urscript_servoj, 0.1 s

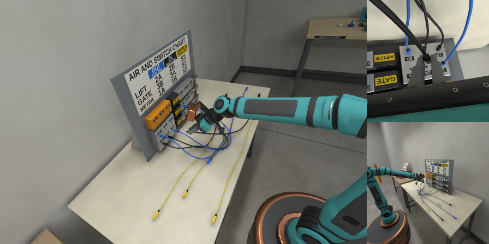R joints 25 -9 119 45 36 -63, 666 -174 141, 74 12 -67, -16 99 1, 14. Camera 409 413 756, 34 -68 -65, -93 -34 -13
servoj([0.4291, -0.1567, 2.0728, 0.7904, 0.6306, -1.0940])
rq_move(224)

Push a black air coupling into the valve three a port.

servoj([0.3799, -0.0968, 2.0177, 0.5354, 0.4445, -0.6856])
rq_move(255)
